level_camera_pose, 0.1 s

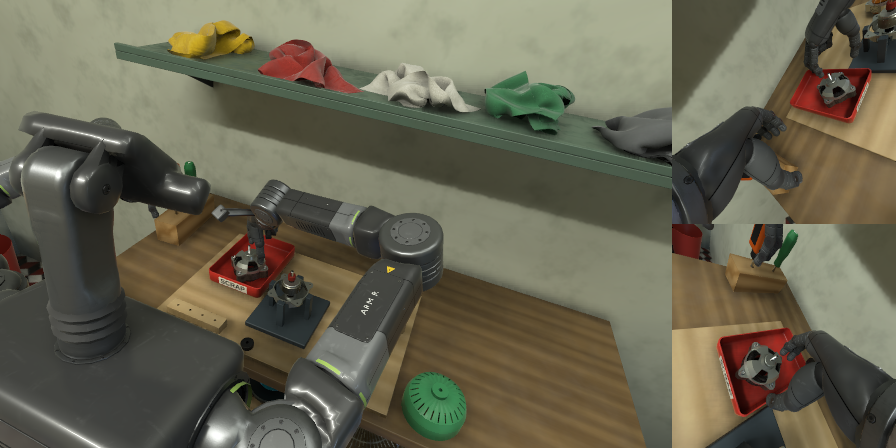R -127 596 744, 0 100 0, -33 0 94, 64, tips 15 7 125, 24 87 126, 6 86 126, -10 40 66, -21 39 59. L -346 546 809, 0 100 0, -83 0 -55, 69, tips 15 -4 124, 21 -89 125, 4 -89 125, -13 -89 122, -27 -91 108. Base. Camera 711, 6 56 83, 99 -11 0
R468649436500600500467500594064t500500500i500500500m500500500r500500500l500500500 L414637452500600500417500445069t500500500i500500500m500500500r500500500l500500500 B500500500

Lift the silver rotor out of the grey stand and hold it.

R477643425500600500481500598060t500503500i500498500m500498500r500500499l501500500 L414636452500600500417500445070l500499500
